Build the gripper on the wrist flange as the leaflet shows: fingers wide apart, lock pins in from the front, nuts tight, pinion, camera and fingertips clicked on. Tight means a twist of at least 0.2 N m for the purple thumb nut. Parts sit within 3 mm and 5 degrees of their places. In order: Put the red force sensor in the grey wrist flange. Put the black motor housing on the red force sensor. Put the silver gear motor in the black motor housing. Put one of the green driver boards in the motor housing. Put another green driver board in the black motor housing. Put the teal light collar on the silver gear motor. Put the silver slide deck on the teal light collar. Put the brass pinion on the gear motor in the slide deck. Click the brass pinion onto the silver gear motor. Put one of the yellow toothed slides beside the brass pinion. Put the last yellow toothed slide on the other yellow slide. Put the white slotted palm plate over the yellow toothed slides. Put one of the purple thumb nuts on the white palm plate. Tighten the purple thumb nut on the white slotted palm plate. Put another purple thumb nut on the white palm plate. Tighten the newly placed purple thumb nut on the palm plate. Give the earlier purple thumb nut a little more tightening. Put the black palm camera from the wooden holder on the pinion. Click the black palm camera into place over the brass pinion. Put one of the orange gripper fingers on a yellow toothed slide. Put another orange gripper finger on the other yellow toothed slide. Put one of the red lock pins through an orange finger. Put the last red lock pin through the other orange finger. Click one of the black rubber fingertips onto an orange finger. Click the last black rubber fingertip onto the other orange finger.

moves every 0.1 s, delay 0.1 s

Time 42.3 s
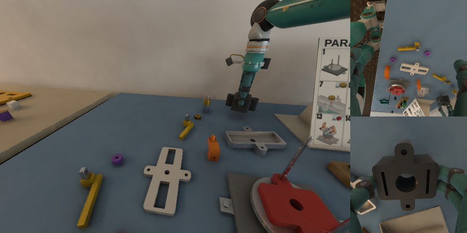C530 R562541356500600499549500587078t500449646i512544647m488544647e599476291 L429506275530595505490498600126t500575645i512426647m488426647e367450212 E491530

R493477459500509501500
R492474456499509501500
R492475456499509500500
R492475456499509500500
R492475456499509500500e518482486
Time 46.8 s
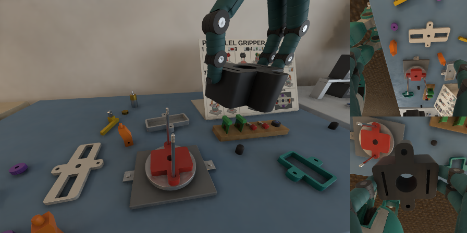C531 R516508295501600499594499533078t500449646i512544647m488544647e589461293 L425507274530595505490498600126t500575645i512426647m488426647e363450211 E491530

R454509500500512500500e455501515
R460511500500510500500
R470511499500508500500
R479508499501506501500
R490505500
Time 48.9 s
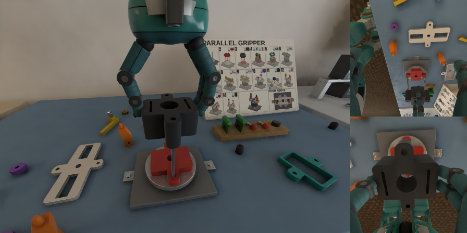C531 R496522294501600500599499516078t500449646i512544647m488544647e570467299 L425507274530595505490498600126t500575645i512426647m488426647e363450211 E491530

hold
hold
R500511500
R500522500
R500528500
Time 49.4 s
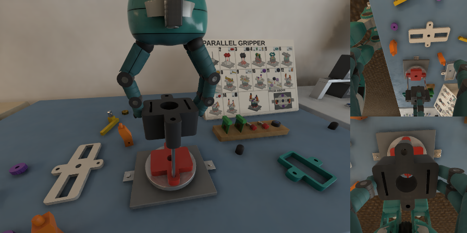C531 R496525294502600500599498516078t500449646i512544647m488544647e569470299 L425507274530595505490497600126t500575645i512426647m488426647e363450211 E491530

R500529500
R500527500
R500522500
R500517500
R500512500
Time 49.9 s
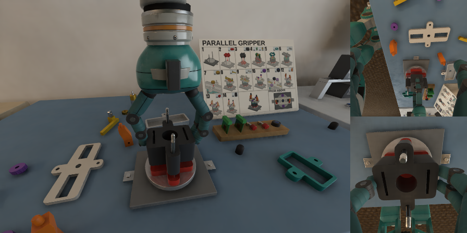C531 R496539294502600500599498516078t500449646i512544647m488544647e569477298 L425507274530595505490498600126t500575645i512426647m488426647e363450211 E491530

R500506500
hold
R500499500499500500500
hold
R500500500500500500500
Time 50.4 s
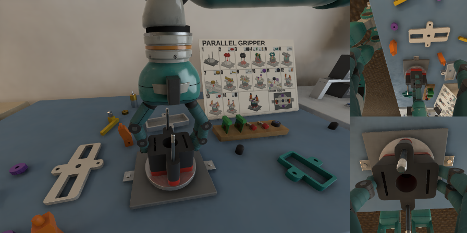C531 R495542294502600499599498516078t500449646i512544647m488544647e569478298 L425507274530595505490498600126t500575645i512426647m488426647e363450211 E491530

hold
Rt500513500i500489499m500489499
Rt500504500i500496500m500496500
Rt500499500i500501500m500501500
Rt500498500i500502500m500502500
Rt500497500i500503500m500503500
Rt500497500i500503500m500503500
hold
Rt500502500i500504500m500504500
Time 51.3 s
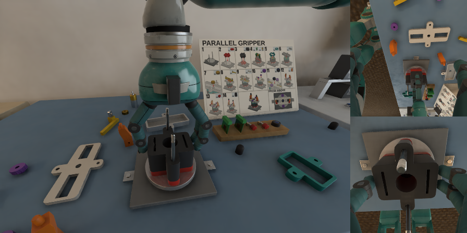C531 R495542294502600499599498516087t500445646i512550647m488550647e569478298 L425507274530595505490498600126t500575645i512426647m488426647e363450211 E491530

hold
Rt500503500
R500499500
R500495500
R500490500
R501483500
R500478500500500501500t500502500
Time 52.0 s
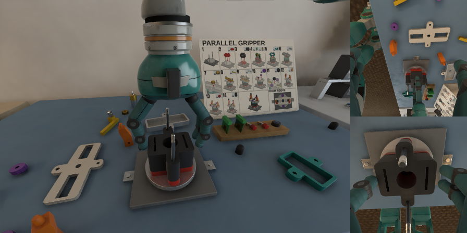C531 R496537294502600499599498516087t500447646i512551647m488551647e570476298 L425507274530595505490498600126t500575645i512426647m488426647e363450211 E491530

R500472500t500501500
R500468500
R500470500
R500476500500500500500
R500486500
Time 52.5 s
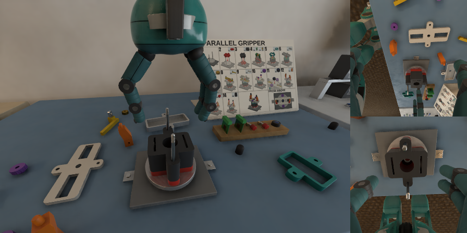C531 R496522294501600499599499516086t500448646i512551647m488551647e570468299 L425507274530595505490498600126t500575645i512426647m488426647e363450211 E491530

hold
hold
hold
R507493500t500508500i500492500m500492500
R516485500500499500500t500512500i500489500m500489500
R527479500500498501500i500489500m500489500
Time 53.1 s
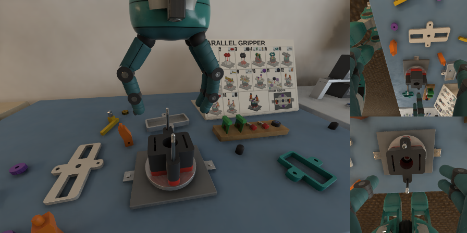C531 R498519294501600499599499516079t500452646i512547647m488547647e573465298 L425507274530595505490498600126t500575645i512426647m488426647e363450211 E491530

R535477500t500507500i500488500m500488500
R540480500500498500500t500504500i500489500m500489500
R542485500t500506500i500495500m500495500
R544490500500498499500i500496500m500496500
R545494500500498499500t500505500
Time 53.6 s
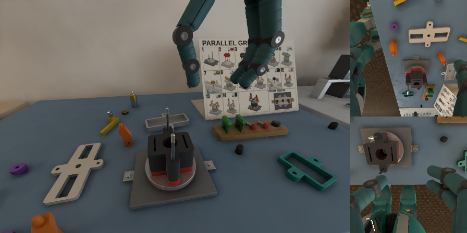C531 R518509295500600500598500519053t500463646i512533647m488533647e595460291 L425507274530595505490498600126t500575645i512426647m488426647e363450211 E491530

R545497499499498500500t500501500
R544499499499498500500t500505499i500495499m500495499e542491470
R541499500500498500500t500503500i500499500m500499500
R537499500500498499500t500504499i500497499m500497499
R529500500t500500501i500501500m500501500
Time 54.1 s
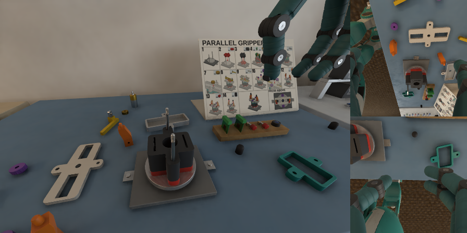C531 R541507294499600500597501523044t500468645i512530647m488530647e616456275 L425507274530595505490498600126t500575645i512426647m488426647e363450211 E491530

R520500500500499500500t500499500
R510500500
hold
Ri500501500m500501500
hold
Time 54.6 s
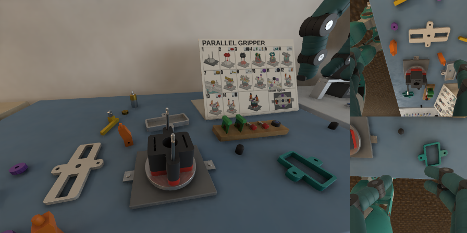C530 R549507294499600499597501524045t500468645i512530646m488530646e620455270 L425507274530595505490498600126t500575645i512426647m488426647e363450211 E491530

hold
B502504505
B506510514
B511517525
B515523534
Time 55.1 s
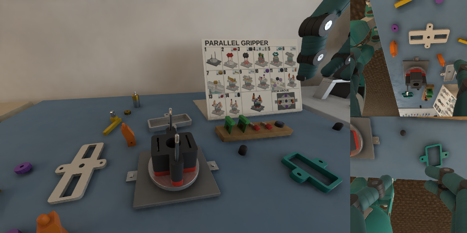C530 R545507296499600500597501526046t500468645i512531646m488531646e614455275 L422506274530595506489497599126t500575645i512426647m488426647e359450209 E491530

B518529540
B519532545
B520534548
B520534548
R500500500 B520533546
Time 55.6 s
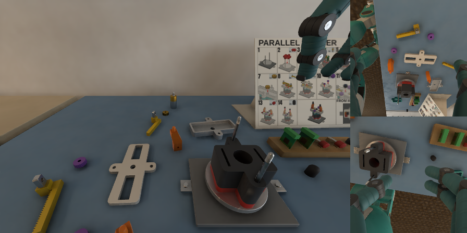C531 R544507297500600499596501527046t500468645i512531646m488531646e612454278 L421506273530595506487497599126t500575645i512426647m488426647e359450206 E491530

B518530543
B515526537
B512520529
B508513519
R502500500500500500500 B504506509
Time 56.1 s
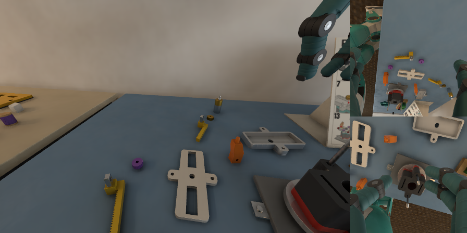C531 R548507297500600499597500525046t500468645i512531646m488531646e619454274 L425506275530595506489497599126t500575645i512426647m488426647e364449211 E491530

hold
R502500499
hold
hold
hold
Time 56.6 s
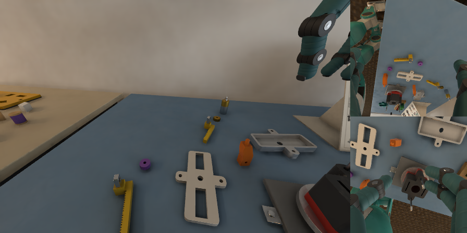C532 R549505299500600499597500524046t500468645i512531646m488531646e620452275 L425504278530595505490497600126t500575645i512426647m488426647e363448216 E491530

hold
hold
R500500512
R499500526500499500500
R498500540500498500500
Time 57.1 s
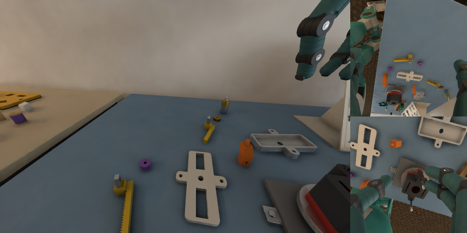C532 R549505302500600499597500524046t500468645i512531646m488531646e618454277 L426504278530595505490497600126t500575645i512426647m488426647e363448216 E491530

R497500549
R497500552500498500500
R498501553
R498502553501498500500
R498505553
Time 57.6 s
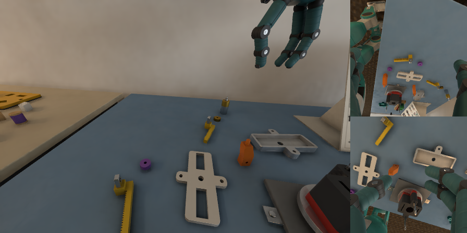C530 R550506323500600498596501528046t500468645i512531646m488531646e609459283 L428505273530595505490497599126t500575645i512426647m488426647e366449210 E491530

R497510552501498499500
R497516550501498499500
R498523547502498500500
R498528544502498500500
R498530537
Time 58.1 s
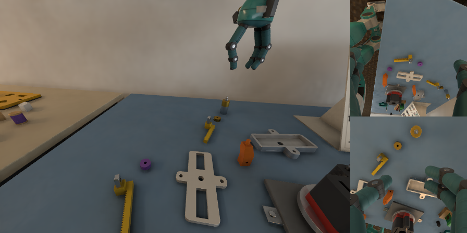C530 R548515350499600498595501531046t500468645i512531646m488531646e592465293 L428505273530595505490498599126t500575645i512426647m488426647e366449210 E491530

R498530531501498500500
R499525523
R500518516
R500509509
hold
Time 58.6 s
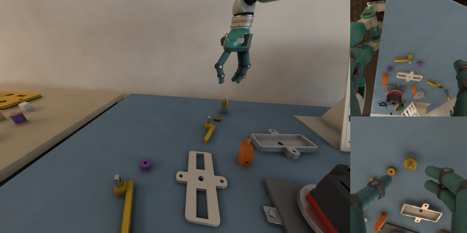C530 R547528363499600498594501533046t500468645i512531646m488531646e579470296 L428505273530595505490497599126t500575645i512426647m488426647e366449210 E491530

R500500500
hold
R500502500
R500510497
R501519494
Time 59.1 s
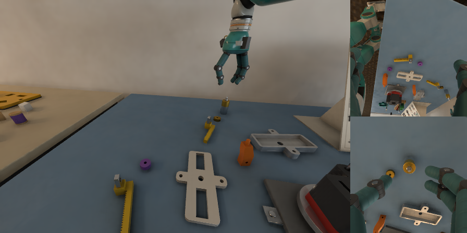C532 R545528369499600499594501533046t500468645i512531646m488531646e578470301 L426504278530595505490497600126t500575645i512426647m488426647e363448215 E491530

R502525494500500499500
R501527496
R500526497
R500522499
R500516500
